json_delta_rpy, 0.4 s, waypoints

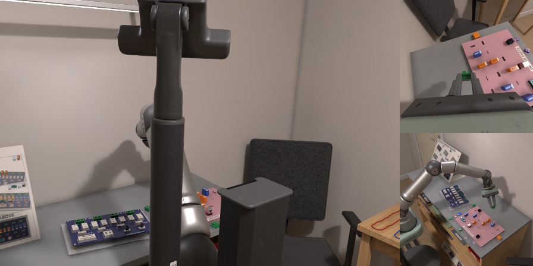R 587 -351 107, -16 -57 -80, -96 27 0, 21. Base. Camera -529 463 625, 75 -61 -25, -62 -78 4

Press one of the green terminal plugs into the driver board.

{"arm": {"position": {"x": -12.4, "y": 92.2, "z": 54.4}, "rotation": {"roll": 19.5, "pitch": -5.0, "yaw": 23.2}, "grip": 0.00}}
